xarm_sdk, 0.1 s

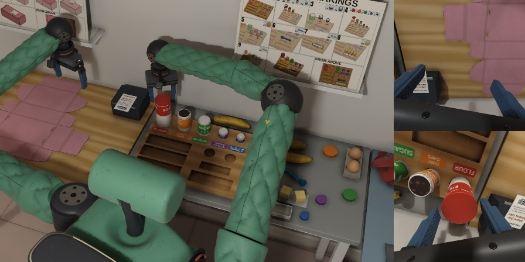R 648 338 161, 1 0 -100, -69 73 -1, 68. L 481 617 243, 0 0 -100, 0 100 0, 110. Camera -393 -442 1359, 58 35 -73, 52 -85 1
right.set_servo_cartesian([647.8, 338.3, 160.6, -179.7, 0.5, -136.5])
right.set_gripper_position(522)
left.set_servo_cartesian([480.5, 617.0, 243.1, 179.9, -0.2, -180.0])
left.set_gripper_position(850)

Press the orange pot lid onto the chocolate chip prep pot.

right.set_servo_cartesian([647.2, 334.2, 176.2, -179.9, 0.6, -136.6])
left.set_servo_cartesian([480.3, 616.9, 243.3, 179.9, -0.1, -180.0])
